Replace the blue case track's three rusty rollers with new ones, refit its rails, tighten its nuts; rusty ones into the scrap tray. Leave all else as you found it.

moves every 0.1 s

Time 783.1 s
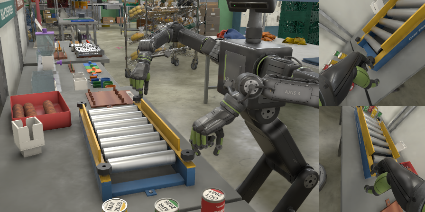C519 R485608608499600499469499405026t515515624i515568624m506544574r490540566l479539559e522551699 L533609465500600500599500513025t515485625i517434624m507457574r490460566l479461560e633570463

R508504473i501509501 L481503477i497484501
R492504480i500508501 L477503495i497483501
R480501494 L481501515i499487500
R477500508i499503500e497499496 L492498528i500498500
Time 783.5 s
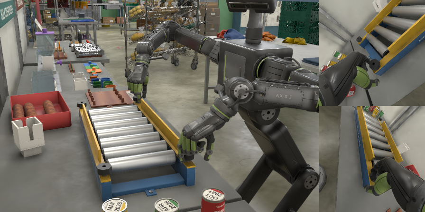C519 R481610600501600500471501404032t515515624i516580625m506544574r490540566l479539559e517549693 L526611463500600500599499514034t515485624i513414625m507457574r490460566l479461560e626569461

R479499519i499501500 L504497533i501504500
R485499524 L513497529i502509500
R495499525i499491500 L519498519i503514500
R508499519i500489500 L520498504i502514500
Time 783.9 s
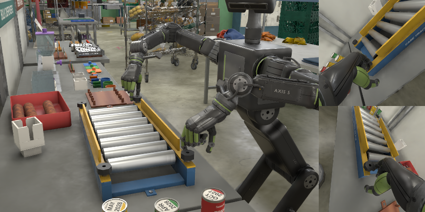C519 R475610608500600500470500405035t515515624i514585625m506544574r490540566l479539559e519551696 L529610473500600500599500513033t515485624i515418625m507457574r490460566l479461560e629569462

R520499508i501490500 L516499487
R527500496i503491500 L508500475i499500500
R531501483 L499500469i499497500
R525502475i501505501 L491502467i498490501
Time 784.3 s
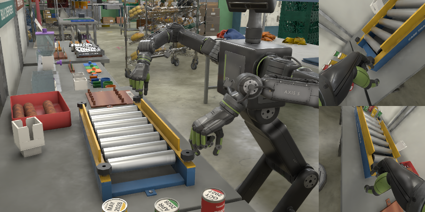C519 R485609608500600499469499405026t515515624i516567624m506544574r490540566l479539559e522551699 L533609465500600500599500513024t515485625i517434624m507457574r490460566l479461560e633570463

R509502472i500510501e488489483 L482503475i497484502
R492502479i500510501e489491485 L477504493i497482501
R480502494i499505500e492497489 L480502515i498486500
R477501508 L491498528i500498500
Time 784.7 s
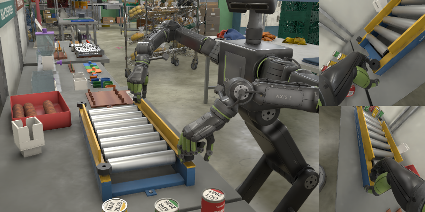C519 R481610600500600500470501404032t515515624i516580625m506544574r490540566l479539559e517548693 L526611463500600501599499514034t515485624i514415625m507457574r490460566l479461560e626569461

R479499519i499501500 L504496534i501504500
R485499525i499496500 L514497530i502508500
R496499525i500491500 L520498518i502513500
R509499519i501490500 L520498503i501513500
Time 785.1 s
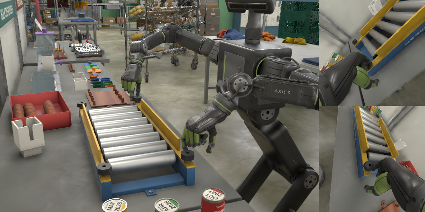C519 R475610609500600500470500405034t515515624i513583625m506544574r490540566l479539559e519552696 L531611473500600500599500514031t515485624i515421625m507457574r490460566l479461560e629570462

R520499508i501491500 L515499487i501506500
R527500496i503492500 L508500476i500499500
R531501483e498493496 L499501468
R525504475i502504500e492489488 L491502466i498491501
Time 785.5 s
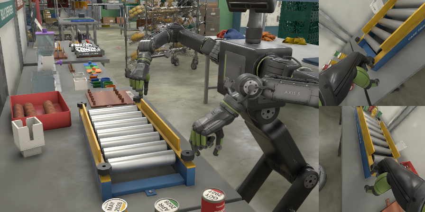C519 R485609608499600499469499405027t515515624i516569624m506544574r490540566l479539559e522552699 L533610465500600500599500513024t515485624i517434624m507457574r490460566l479461560e633570463

R509504472i501508501 L481503475i497485501
R492504480i500508501 L477504494i497483501
R480501494i499505500 L481501515i498486500
R479500502i499503500 L487498523i499493500
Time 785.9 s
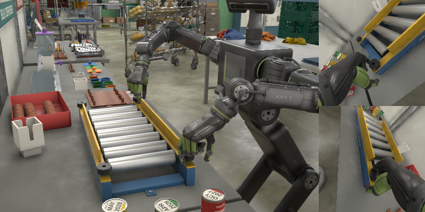C519 R481611600500600501470501404032t515515624i516580625m506544574r490540566l479539559e517549693 L526612463500600500599499514034t515485624i513415625m507457574r490460566l479461560e627569461

R487499496e495502496 L486496516i501501500e485492497
R494499490i498498500e491495487 L486497505i502506500
R498499491i499498500 L490497498i501506500
L497500498i501504500
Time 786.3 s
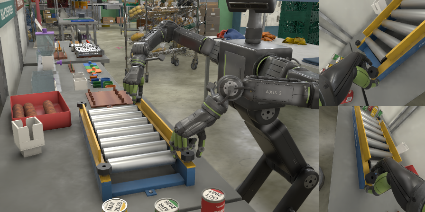C519 R478610597500600500470500405032t515515624i515579625m506544574r490540566l479539559e514548688 L521611466500600500599500514032t515485624i515420625m507457574r490460566l479461560e621566460

hold
hold
hold
hold
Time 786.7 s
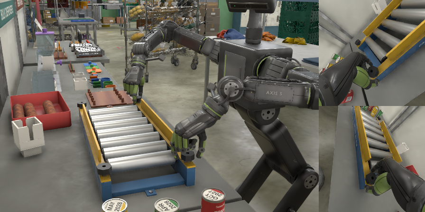C519 R478610597500600500470500405032t515515624i515578625m506544574r490540566l479539559e514548688 L521611466500600500599500514031t515485624i515421625m507457574r490460566l479461560e621566460

R501499502
hold
hold
R510499504 L509498502
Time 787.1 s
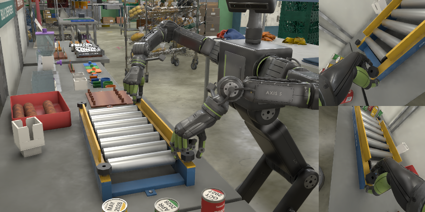C519 R479610597500600500470500405032t515515624i515578625m506544574r490540566l479539559e514548689 L521611466500600500599500514031t515485624i515421625m507457574r490460566l479461560e621566460

R515498507 L517498506
R499498510 L519498516
R480499509 L517499524i500505500
R478500498 L517499520i501513500
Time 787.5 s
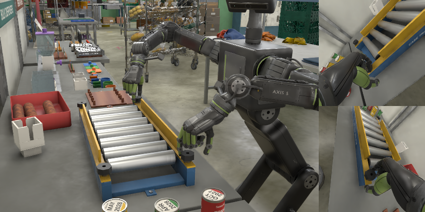C519 R476610600500600500470500405032t515515624i515579625m506544574r490540566l479539559e515549691 L528611472500600500599500513034t515485624i515414625m507457574r490460566l479461560e627569461

R490500486 L519499509i500515500
R511499483e494491487 L517499492i500510500
R526498488e502489498 L511500478i500501500
R525498503t501502500e508495508 L501500471i500497500
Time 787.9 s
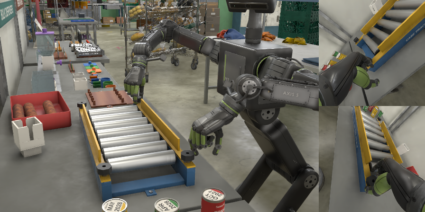C519 R479610595500600500470500405034t513512624i515578625m506544574r490540566l479539559e513547687 L534610470500600500599500513027t515485624i517430625m507457574r490460566l479461560e633572463

R512499515t502504500 L492501469i498491500
R489500517t500501500 L483502478i497486501
R473501511 L478502492i497484501
R474502497 L481502510i499487501
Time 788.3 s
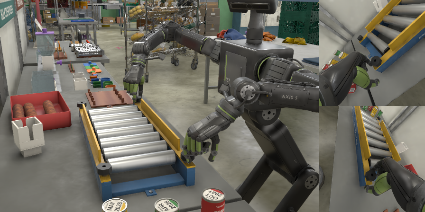C519 R476610600500600500470500405032t515515624i515579625m506544574r490540566l479539559e515549691 L528611460500600500599500514032t515485624i514420625m507457574r490460566l479461560e629570462

R487501487 L487500523i500492500
R510499484 L491498525
R527498490e501489496 L491498521i502502500
R527498504t503503500 L486498511i501505500
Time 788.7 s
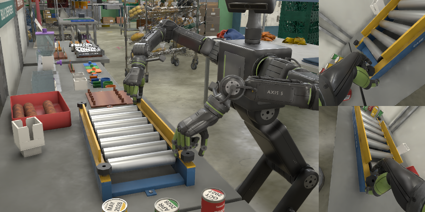C519 R481611595500600500470500404034t513512624i515578625m506544574r490540566l479539559e513547687 L523611470500600500599500514034t515485624i514415625m507457574r490460566l479461560e623568461

R514498515t504505500 L481499500i501506500
R491500518t501502500 L488500484i501505500
R474500513 L500499473
R477500498i500499500 L513499480i500502500
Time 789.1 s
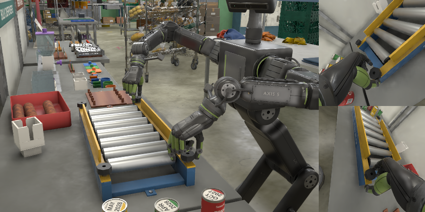C519 R475611600500600500470500405031t515515624i515579625m506544574r490540566l479539559e515549691 L520611462500600500599500514033t517487625i515421625m507457574r490460566l479461560e619566460

R491499485 L520499497
R512498482e495490488 L514499517
R526498490e502489497 L502498528
R525498504 L489498522
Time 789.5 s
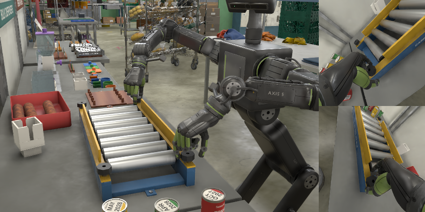C519 R481611595500600500471500404034t513513624i515578625m506544574r490540566l479539559e513546687 L523611469500600500599500514032t515485624i515420625m507457574r490460566l479461560e623568461

R513499516t504505500 L482498505
R491500519 L488499485
R475500512t501500500 L499499474
R477500498 L507498487
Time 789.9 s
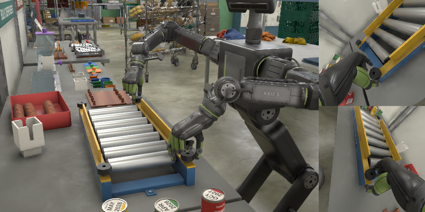C519 R476611600500600500470500405031t515515624i515579625m506544574r490540566l479539559e515549690 L519611463500600500599500514033t516487625i515421625m507457574r490460566l479461560e619566460

R490499485 L509497506t498497500
R511499483e495490488 L507497511
R526498490e502488497 Lt500499500
R526498503
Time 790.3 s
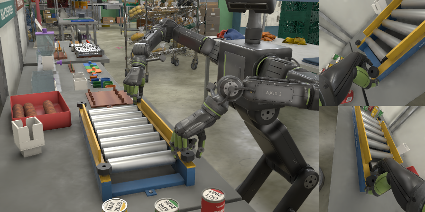C519 R481611595500600500471500404034t514513624i515579625m506544574r490540566l479539559e513546686 L521611465500600500599500514030t515485625i515421625m507457574r490460566l479461560e621567460

R514499515t503505500
R492500519t500502500
R475499513
R476500498 L499499502
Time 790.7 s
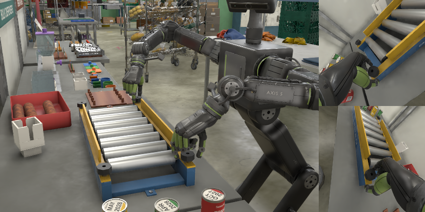C519 R476611600500600500470500405031t515516624i515579625m506544574r490540566l479539559e515548690 L521611465500600500599500514030t515484625i515421625m507457574r490460566l479461560e621567460

R490500485
R511499483e495490488
R525498489
R518496501
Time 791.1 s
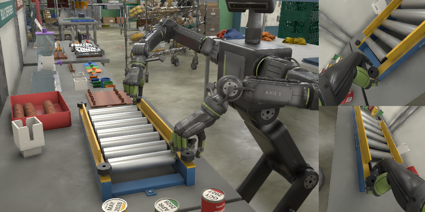C519 R478611595500600501470501404035t511511624i515579625m506544574r490540566l479539559e513546686 L521611466500600500599500514030t515484625i515421625m507457574r490460566l479461560e621567460

R501496510t504505500
R494497510t502503500
Rt501500500
L500499501
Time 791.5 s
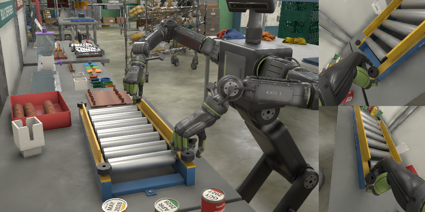C519 R478610597500600500470500405031t515516624i515578625m506544574r490540566l479539559e514547688 L521611466500600500599500514030t515484625i515421625m507457574r490460566l479461560e621567460

hold
R502499501
hold
hold
hold
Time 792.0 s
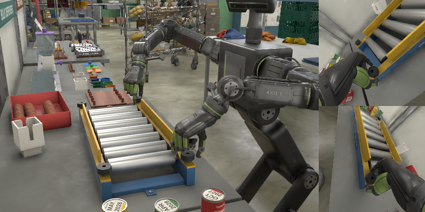C519 R478610597500600500470500405031t515515624i515578625m506544574r490540566l479539559e514547688 L521611465500600500599500514030t515484625i515421625m507457574r490460566l479461560e621567460

hold
Rt500505500i500495500 Lt500495500i500505500
hold
Ri500495500
Rt500504500i500495500 Lt500496500i500505500
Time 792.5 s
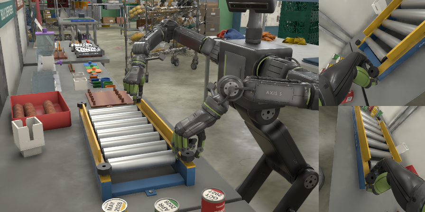C519 R478610597500600500470500405025t515519624i515574625m506544574r490540566l479539559e514547688 L521611465500600500599500514024t515480625i515426625m507457574r490460566l479461560e621567460

Ri500495500 Lt500496500
Rt500503500i500495500 Lt500496500i500504500
Rt500499500i500495500 Lt500499500i500501500
Rt500505499i501494499 Lt501488497i502512497m500500499r500500499l500500499
Rt501518496i502482495m500500497r500501498l500501498 Lt502475493i503524493m500500497r500500497l500500497
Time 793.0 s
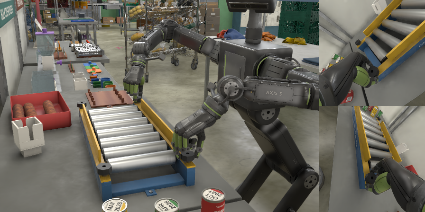C519 R478610597500600500470500405022t515520624i515570626m506544574r490540566l479539559e514547688 L521611465500600500599500514019t515477625i515429625m507457574r490460566l479461560e621567460

Rt502531490i504472489r500500497l501500497 Lt503466488i505533488l501500497
R501499501500507500500t503534488i505469487m500500497l501501497 L501498501500507500500m500500497r500500497
R501499501500520500500t503534488i505468487m500500497r500500497l501501497 L501498501500520500500t503466488i506532488m500500497r500500497l501499497
R501499501500530500500i506468487m500500497r500500497e504485496 L501499501500529500500m500500497
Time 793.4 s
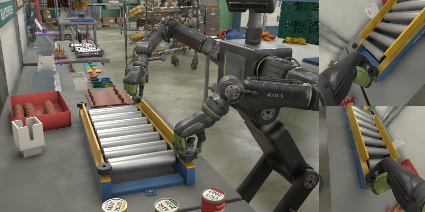C519 R478610597500600500453500412018t514523624i518568625m506544570r490540562l479540556e515544688 L521611466501600500600499495017t516476624i514430625m507456569r490460562l479461556e621567460

R502499501501534500500m500500497l500500498e499495496 L501499501500534500500m500500497r500500497
R502499501501536500500t506533489m500500497r500500497l500500498e493507494 L501499501499537500500m500500497r500499497l500500498
R500499501500539501500 L501499501499539500500
R500499502500543501500m500500497r500501497l500501498 L501499501500541500500m500500497r500499497l500500498e473492499
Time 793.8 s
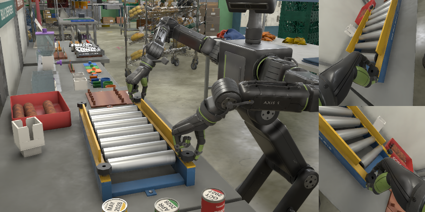C519 R478610597500600500414500449018t514523624i515568625m506544567r490540559l479540553e513544685 L521611465501600500582499443017t516476624i514430625m507456566r490459559l479460553e615566460

R501499502501546500500 L501499501500544500500
R501499501501547500500t505533488m500500497r500501498l500501498 L501499501499546500500
R501499502501546501500 L501499501499546500500t501467487m500499498r500499499l500499499
R502498502500546501500 L501499501500546500500
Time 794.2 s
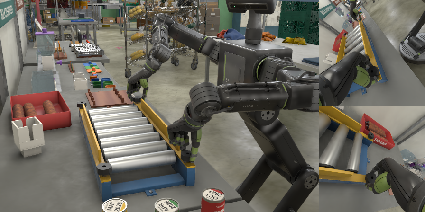C519 R478610597500600500400500506018t515523624i515569625m506544564r490541557l478541551e507539670 L521611465500600500537500407017t516476624i514430625m507456564r490459557l479460552e599563460

R502498501500546500500m500501499r500501499l500501499e490492455 L501499501500546500500
R502498501501546500500e493491454 L501499502499546500500i506533487r500499499l500499499
R502498501501545500500e496493458 L501499502499544500500
R502498501500541500500t503532489r499501499 L501498502499541500500
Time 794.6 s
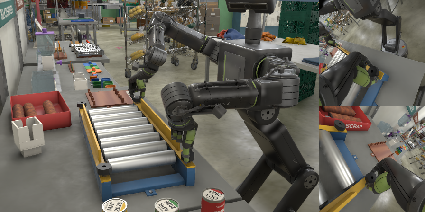C519 R478610597500600500431500573018t516524624i514569625m506545563r490542556l478542550e504536652 L521611465499600501465501406017t516476624i515430625m507455563r490458556l478458551e581562464

R502498501500539500500 L501498502499537500500e469491513
R503498501500540500500e497504473 L501498502499525499500
R503498500500543500500e501498472
R503497500500545500500e503496472
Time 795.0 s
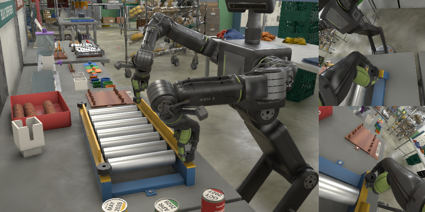C519 R478610598500600500477500597018t516524624i514569625m506545563r489543556l478542550e503537641 L521611465500600501440501420018t516476624i515430625m507455563r490458556l478458551e574560468

R503497500500545500500e503497475
R502497500500531500500
hold
R502497499499503499500
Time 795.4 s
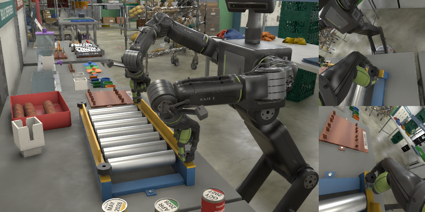C519 R478610598499600501521499598018t516524624i514569625m506545563r489543556l478542550e504536635 L521611465500600501440501420018t516476624i515430625m507455563r490458556l478458551e574560468

hold
hold
Rt501527491i505471489 Lt500471490i505528490
R502496500t500512497i502487497 Lt500488497i502512497
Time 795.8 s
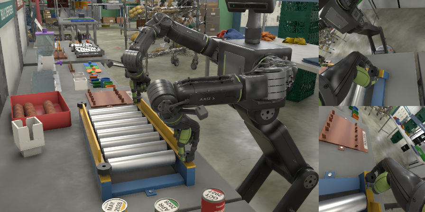C519 R478610598500600501522499598018t516524624i514569625m506545563r489543556l478542550e504536635 L521611465500600500440501420018t515476624i516430625m507455563r490458556l478458551e574560468

R502497500t500499500i500501500 Lt500501500i499499500
R502497500499496500500t500497500i500503500e502497497 L501498501499497501500t501503500i498497500
R502498500499479499500t500495500i500504500e504492501 L501499501499479501500t501504500i499496500e510499496
R502498500499460499500t499491500i500508500m500499504r500500503l501498503 L501499502500460500500t501510500i500491500m500501504r500500503l500501503
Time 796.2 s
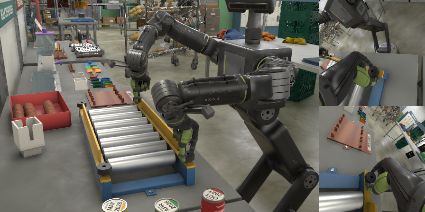C519 R478610597500600500509500600023t516521624i514573626m506545563r489543556l478542550e505534636 L521611465500600500450500413022t516479624i515427625m507455563r490458556l478458551e576559467

R501499501499451499500t499493500i501508499m500500506r500499504l500499503 L502499501500451500500t499508500i500491500m500502507r500501504
R500500501499450500500t499496500i500505499m500500506r500498507l501498506e505488522 L502499501500449501500t499504500i500496500m500502507r500503504l501502506e543503486
R500500502499450500500i501500500m500500506r500499504l500499503 L501498502500449501500m499500506r500501505l500501503
R501500502500449500500m500499505r500500504l501498503 L500498502501449501500i500502500m499499505l500500503
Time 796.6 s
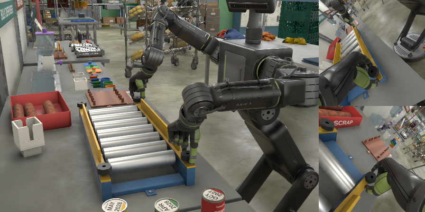C519 R478610597500600500432500573033t515514624i515580625m506544571r490541562l478540556e507529645 L521611465500600499530499405031t515485624i515420625m506457571r490460562l478460556e594560461

R501500502500449499500m500499504r500500502l501499503e505497538 L500499502501449501500r500500504l500500502
R501500501499449499500i500499500r500500502l501500504e504507545 L501499501500449501500
R500499501499451500500t500501500m500500501r500500502l500500502e502517551 L501498501500450501500r500500502
R500499501499454500500m500500501l500500501 L501498502500453501500r500500502l501500501
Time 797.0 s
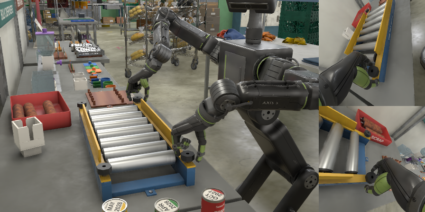C519 R479610597500600500400500508031t515515624i515578625m506543574r490541565l479539559e509532664 L521610465500600499587500450031t515485624i515421625m506456574r490460565l478460558e613564460

R500500501499456500500r500499501 L500498502501455501500
R501500501499457500500r500499501e509524543 L500499502501457500500
R501499501500465500500 L500498501501465500500l500501501
R500499502500482500500 L500498501500481501500
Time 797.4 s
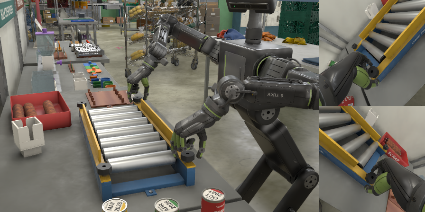C519 R479610597500600500411500454031t515515624i515578625m506543574r490540566l478539559e512540681 L521610466500600500600500503031t515485624i515421625m506456574r490460566l479461559e621566460

hold
hold
hold
L501499501
hold
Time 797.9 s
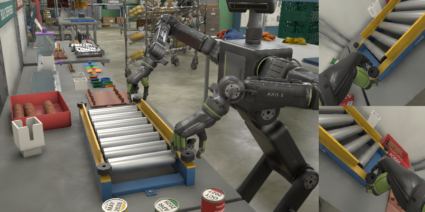C519 R478610597500600500411500453031t515515624i515578625m506543574r490540566l478539559e513541682 L521611465500600500600500505031t515485624i515421625m506456574r490460566l479461560e621566460

L502499502
hold
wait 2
Rt500505500i500495500 Lt500495500i500505500
hold
